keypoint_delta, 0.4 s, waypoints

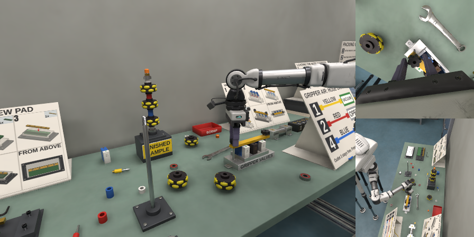R 194 285 663, 0 100 1, 7 -1 100, 41. Base. Camera 1238, -1 28 96, 100 5 0

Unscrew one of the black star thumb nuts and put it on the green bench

R500500500452500530547501471 B500500500
